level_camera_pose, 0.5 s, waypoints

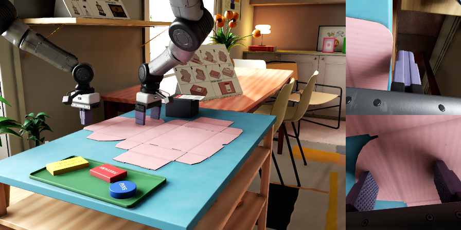R -94 325 1231, -8 100 5, -52 0 -85, 85. L -315 323 1193, 0 100 0, -85 0 53, 0. Base. Camera 341, 0 25 97, 100 0 0
R477581558492600505448500415085 L421581548500600500415500553000 B500500500

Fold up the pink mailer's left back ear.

R477583558492600505447500415085 L423581545500600500414500552000
